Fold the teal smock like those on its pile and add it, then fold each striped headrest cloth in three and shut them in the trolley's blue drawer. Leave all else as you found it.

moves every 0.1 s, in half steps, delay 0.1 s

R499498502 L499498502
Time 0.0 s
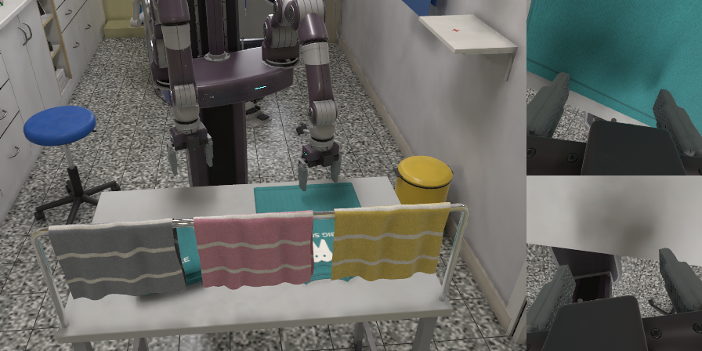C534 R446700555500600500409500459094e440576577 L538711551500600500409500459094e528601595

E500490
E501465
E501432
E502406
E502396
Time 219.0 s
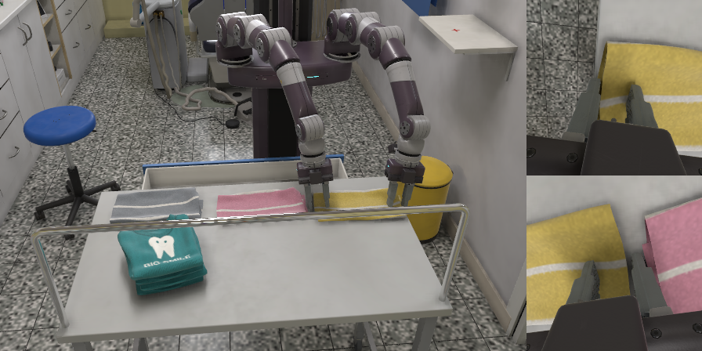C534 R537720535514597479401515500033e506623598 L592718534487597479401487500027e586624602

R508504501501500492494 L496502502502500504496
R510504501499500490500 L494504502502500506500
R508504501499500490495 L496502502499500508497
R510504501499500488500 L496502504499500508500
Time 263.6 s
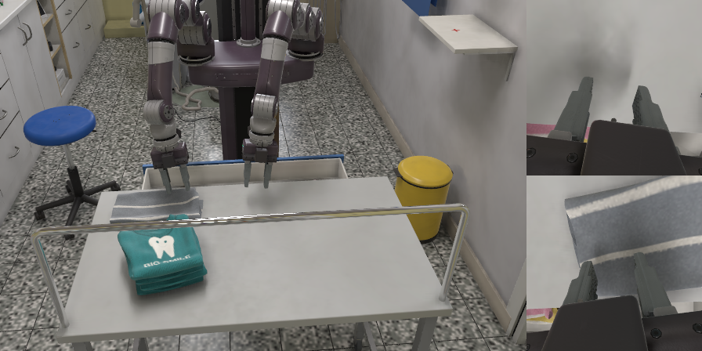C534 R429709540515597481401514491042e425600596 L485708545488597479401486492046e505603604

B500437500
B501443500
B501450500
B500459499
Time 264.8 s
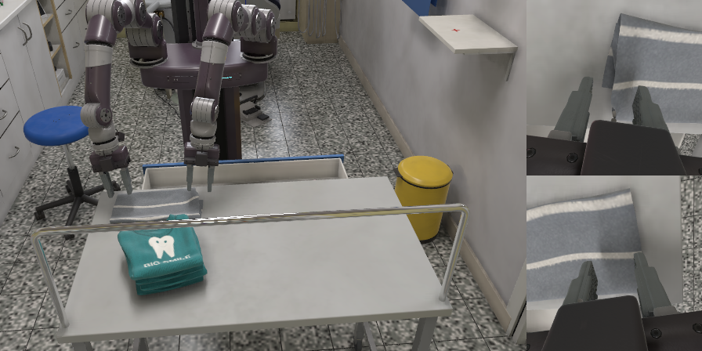C534 R396709537516597481401514491042e392600593 L451708542488597479401486492046e472603601

hold
hold
R500502502500500502500 L498504502500500498500
R496508502500500504500 L492508499500500496503
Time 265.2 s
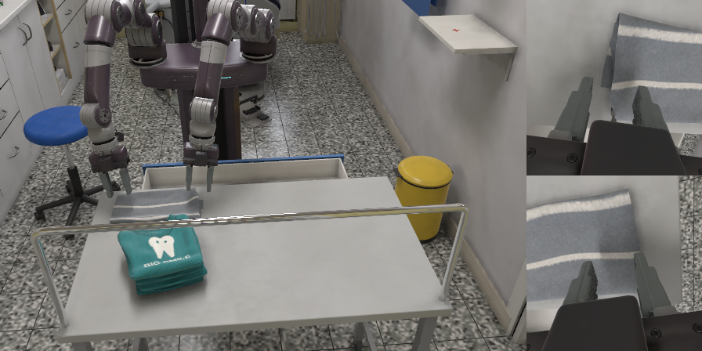C534 R396710537515597481401514491042e392600593 L451709542489597479401487492046e471603600

R492512501500500504500 L490512499500500496500
R492514501500500504500 L488514497498500496500
R494516504500500506500 L490518499498500496500
R496516504 L494518500498500496500
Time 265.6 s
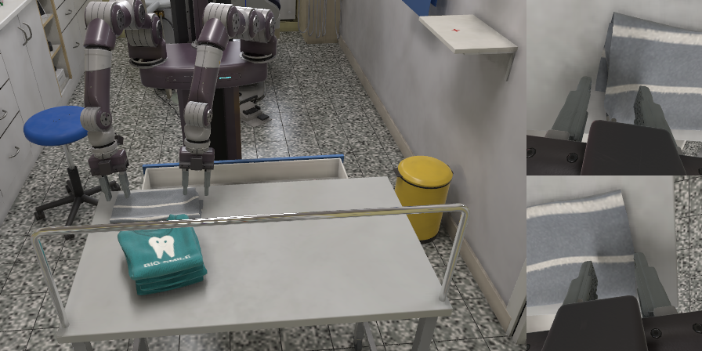C534 R394713537511597481401510491042e392602592 L448713541492597478401490492049e468607600

R500516502498502504500 L498518502
R500516502 L500516502500500500500
R502518502500500500500 L502516502
R502516502 L502516502
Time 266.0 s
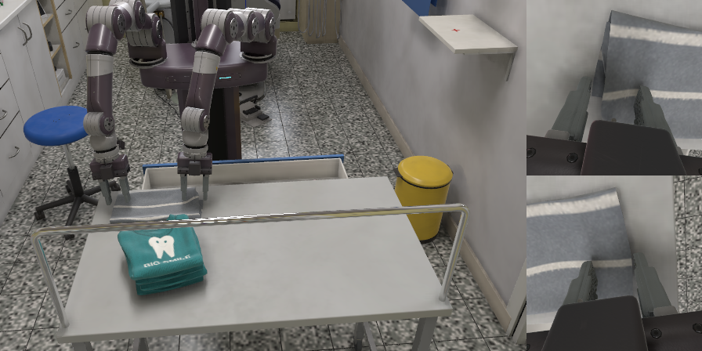C534 R394717537511597480401509491042e392605591 L448716541493597479401491492049e468611599

R502514502 L502514502
R502510502 L502510502
R502504502 L502506502
hold
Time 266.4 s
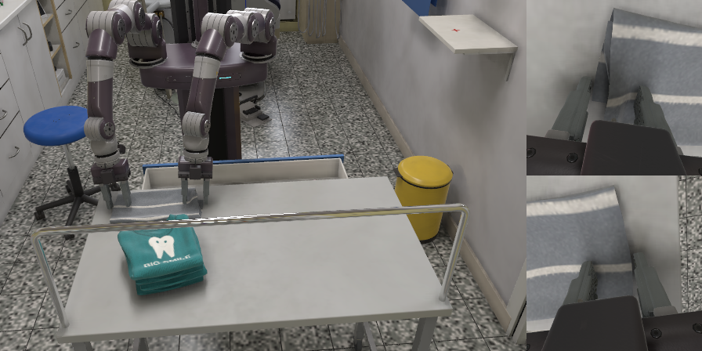C534 R394720537511597480401509491042e392607590 L448719541493597479401491491049e467612598

hold
hold
R502498502500500500497 L498502502500500502496
R504498502500500498493 L496500502500500502491
R506498502 L494500502500500504500
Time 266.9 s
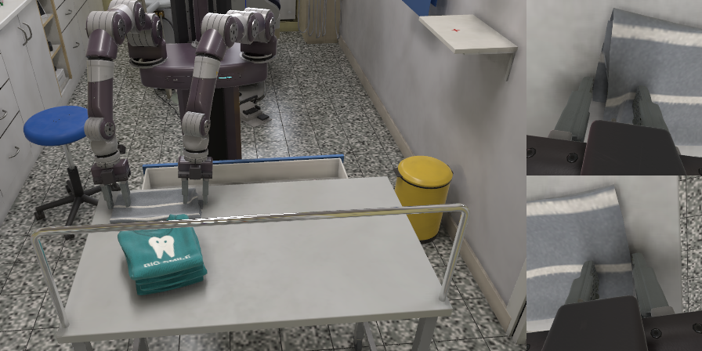C534 R394720537511597480401510491035e392607590 L448719541493597479401491491040e467613598

R506498500500500498495 L494500502500500506493
R506498500500500496500 L494500502
R506498502500500496496 L494500502500500506495
R506498502500500494500 L492502501500500506500
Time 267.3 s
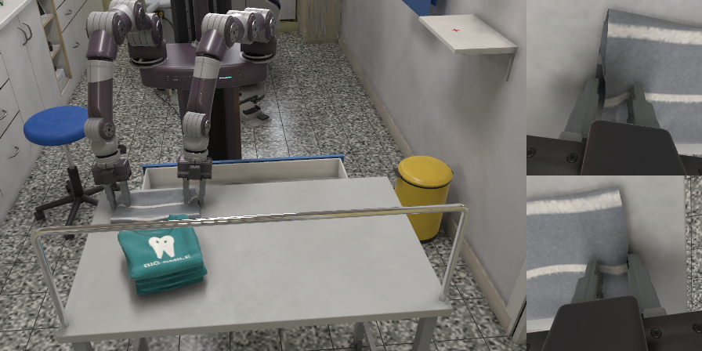C534 R395720537513597481401512491027e392608590 L446719541490597479401488492030e468613598

R506498502500500494495 L494502502497500508493
R506498502498500494500 L492502501497500508500
R506498502499500492496 L494502502499500510494
R504498502501500490500 L492502501501500512500
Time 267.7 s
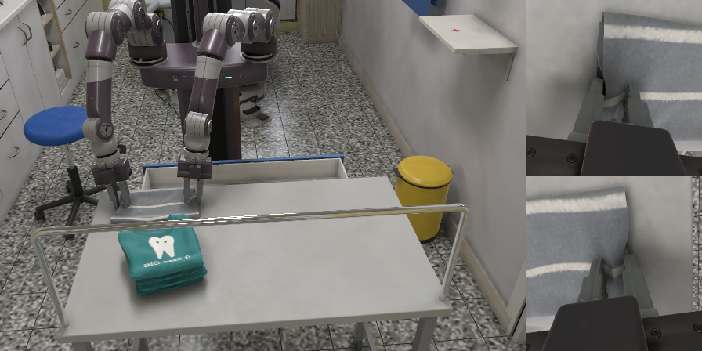C534 R397720537518596480402517492018e390608590 L445719541485596478402483492019e468612598

R504500500501500490495 L492502499499500514494
R506500500501500490500 L492502499499500512495
R506498502501500490493 L494502500497500510493
R506498502501500492493 L494502500500500506493
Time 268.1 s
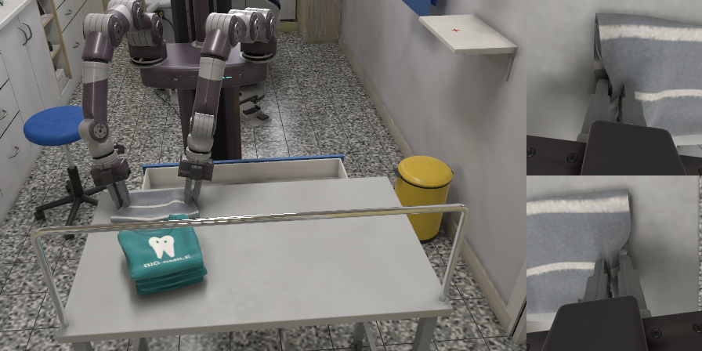C534 R398719537526595481403525492006e388609590 L444719541477595477404475492007e470612598

L494502500500498502485
hold
R502500502 L498500502
R502500502500500500490
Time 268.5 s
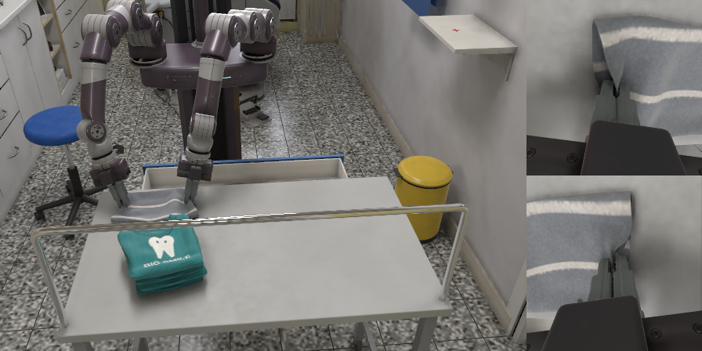C534 R398720537527594481404526492006e388610590 L443718540477595477404474491005e470612598

hold
hold
L502502502
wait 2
R500490502 L502494502
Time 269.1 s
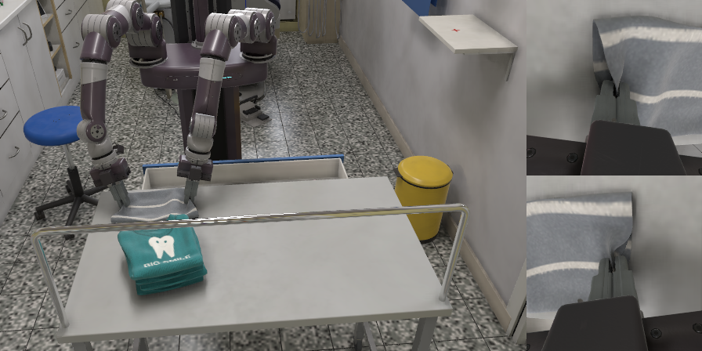C534 R398719537527594481404526492005e388610590 L443718540477594477404474491005e470612598

R500480502 L504484502
R498472500 L506474504
R498468502 L506468504
R498464502 L506464504
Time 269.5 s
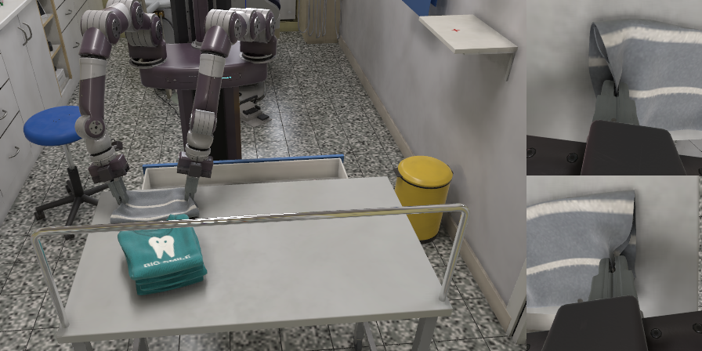C534 R397714537527594481404526492005e388606592 L444713541477595477404474491003e470608599

R498464500 L508464503
R498468500 L506470502
R498476502 L504478502
R500486502 L504486502
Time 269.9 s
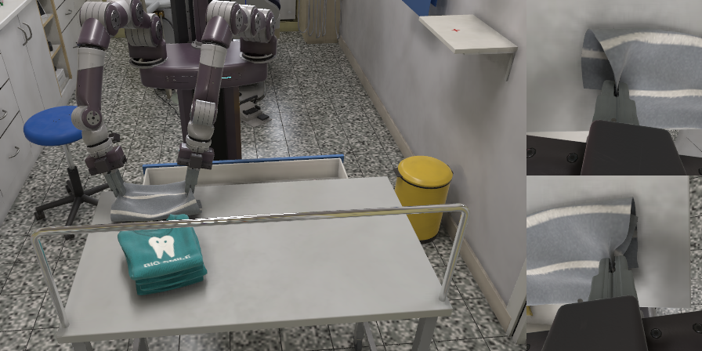C534 R396708537527594481404526492005e388601593 L444708541477595477404474491003e471604600

hold
L502498502
hold
hold
R502484502 L502484502
